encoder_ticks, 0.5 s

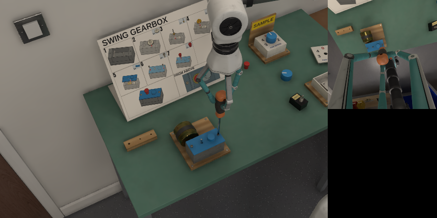R joints 101 26 -97 96 -80 87 25, 471 -2 243, -2 0 -100, -72 -70 1, 25, tips 0 -21 198, 18 11 198, -11 7 197. Torso joints 449. Base. Camera -60 374 1055, 57 -22 -79, -44 -89 -7
3199,2344,939,3138,1139,3036,2327,25,0,-21,198,18,11,198,-11,7,197,449,0,0,2048

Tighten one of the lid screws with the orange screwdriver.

3234,2339,889,3134,1166,2987,3185,10,2,5,189,-15,-17,179,8,-6,188,449,0,0,2048
